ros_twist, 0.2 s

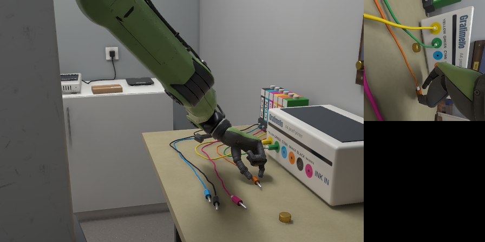R 169 -642 23, -71 7 -70, -11 -99 1, 8, tips 16 30 124, 16 63 125, 6 44 73, -10 40 65. Base. Camera -643 -54 461, 87 -40 -28, -42 -91 -1

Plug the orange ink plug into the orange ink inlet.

twist: {linear: {x: -0.004, y: 0.004, z: -0.036}, angular: {x: 0.02, y: -0.05, z: 0.00}}
gripper: {position: 0.004}
thumb: {thumb_x: 0.006, thumb_y: 0.019, thumb_z: 0.004}
index: {index_x: 0.006, index_y: -0.018, index_z: 0.004}
middle: {middle_x: 0.000, middle_y: 0.000, middle_z: 0.000}
ring: {ring_x: 0.000, ring_y: 0.000, ring_z: 0.000}
cmd_vel: {linear: {x: 0.000, y: 0.000}, angular: {z: 0.00}}
